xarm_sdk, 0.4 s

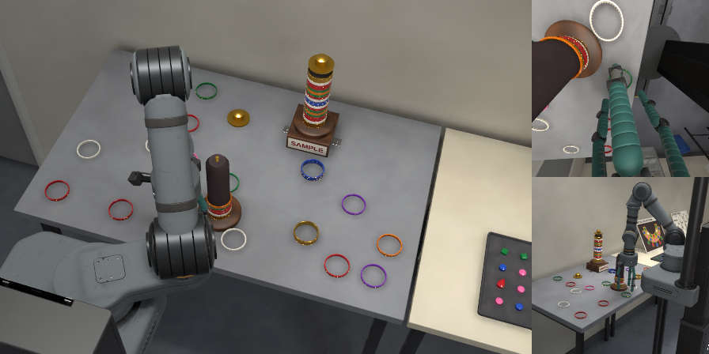R 352 -30 54, 0 0 -100, -68 -74 0, 76. Base. Camera -396 -417 1388, 57 15 -81, 29 -96 3
arm.set_servo_cartesian([351.8, -29.7, 54.3, -179.9, 0.2, -42.6])
arm.set_gripper_position(507)
base.move(0.0, 0.0, 0.0)

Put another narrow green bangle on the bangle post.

arm.set_servo_cartesian([350.4, -30.4, 22.5, -180.2, -0.2, -42.7])
base.move(0.0, -0.2, 0.0)
